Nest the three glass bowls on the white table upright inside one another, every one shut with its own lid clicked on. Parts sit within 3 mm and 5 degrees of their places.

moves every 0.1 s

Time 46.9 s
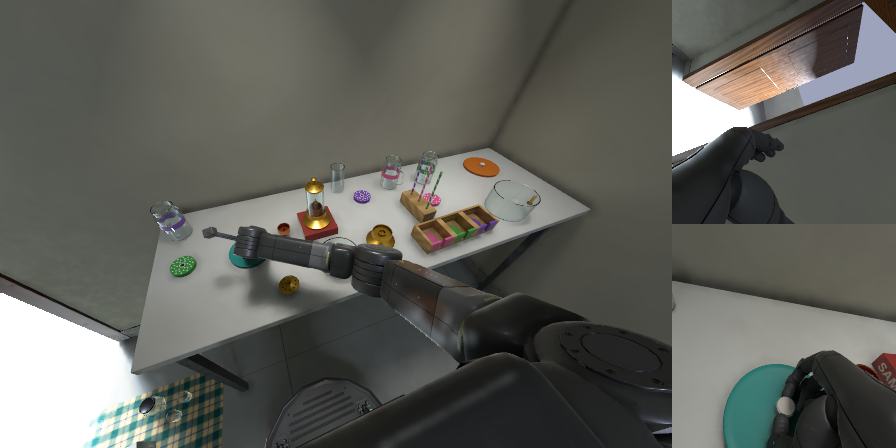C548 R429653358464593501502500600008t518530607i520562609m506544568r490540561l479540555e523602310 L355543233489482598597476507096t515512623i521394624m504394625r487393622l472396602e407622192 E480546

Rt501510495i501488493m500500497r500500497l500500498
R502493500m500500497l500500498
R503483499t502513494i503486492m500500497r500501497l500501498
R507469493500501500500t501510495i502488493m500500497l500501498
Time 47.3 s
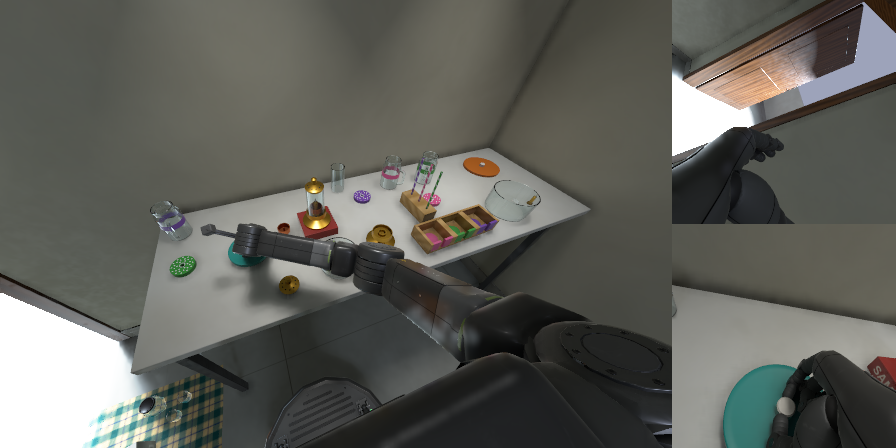C548 R430648358464593501502500600008t518530607i519562609m506544565r490540558l479540552e524602311 L355543233489482598597476507096t515512623i521394624m504394625r487393622l472396602e407622192 E480546

R515460484500502500500m500501498
R524456478500502500500t501511494i502487492r499501499l500501499e525498512
R532460476500502500500t501514493i503485491m500501499e529498512
R540468476499502500500t501516491i504483489r500502499
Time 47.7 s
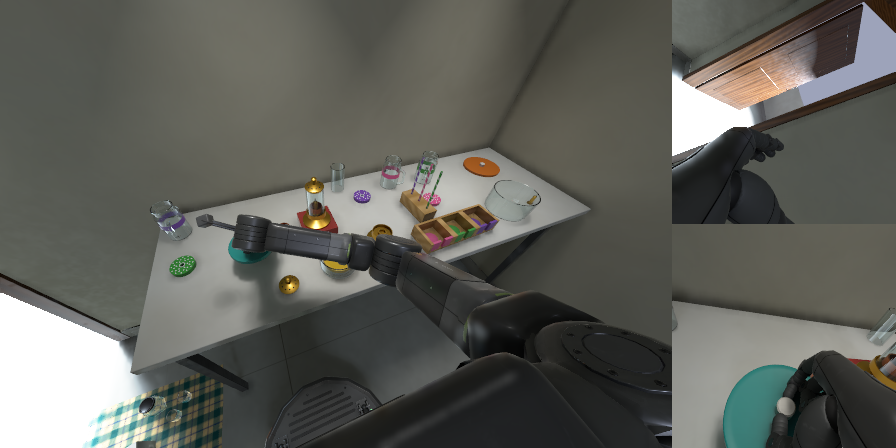C548 R440632349464593503505499600008t518530607i518562609m506545563r490541557l478541551e533601315 L355543233489482598597476507096t515512623i521394624m504394625r487393622l472396602e406622192 E480546

R549477478499502500500t501518490i504481488
R554488482499502500500t502520489i505479486
R557495485499502500500t502522487i505477484
R559499489499502499500r499501500e553504497
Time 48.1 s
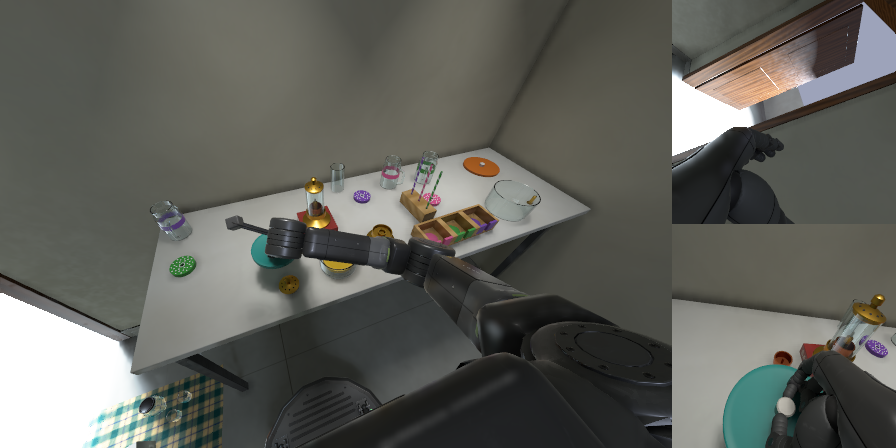C548 R458627343464593503508500600008t519530607i518562609m506545562r490543556l478542551e551604316 L355543233489482598597477507096t515512623i521394624m504394625r487393622l472396602e406622192 E480546

R559501494499502499500e555499496
R560501499e558495493
R559501503500502500500e559492490
R559501509500502500500t501521488i504479485r500500499
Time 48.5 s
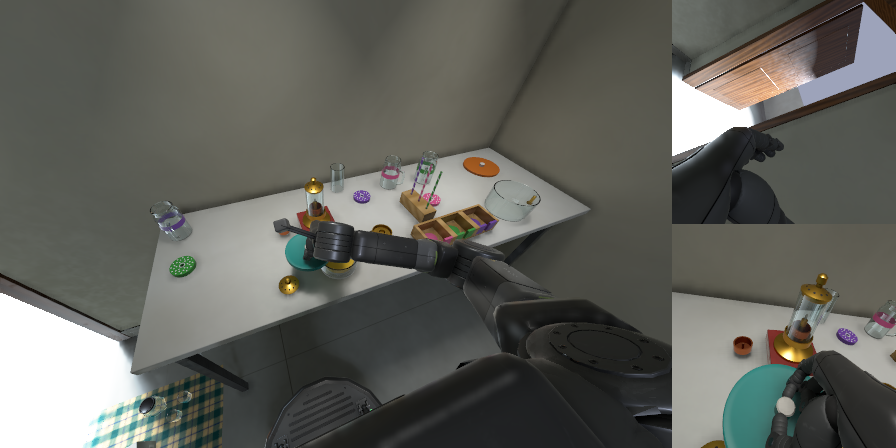C548 R485627342464593504511499599008t519530607i518562609m506545562r490543556l478542551e573603313 L355543233489482598597477507096t515512623i521394624m504394625r487393622l472396602e406622192 E480546

R558501514500503500500t500516491i503482489m500500499l500501499
R555503519t500512494i502486492r500501498
R551505524499502500500t500510495i502488493r500501499
R542506525e537478488
